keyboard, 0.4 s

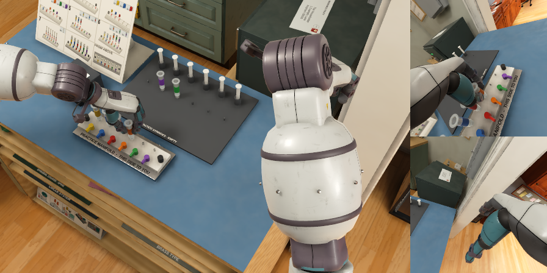R 201 697 546, 0 100 0, 76 0 65, 119, tips 21 -14 152, 30 130 154, 6 130 155. L -247 1106 807, 3 100 -2, -95 2 -31, 7, tips 21 -42 153, 34 -71 155, 8 -69 154. Base. Camera 1189, -1 82 57, 100 2 0

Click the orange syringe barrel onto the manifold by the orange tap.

L> z14 thumb -1 11 1 index 0 -11 1 middle 0 -12 1
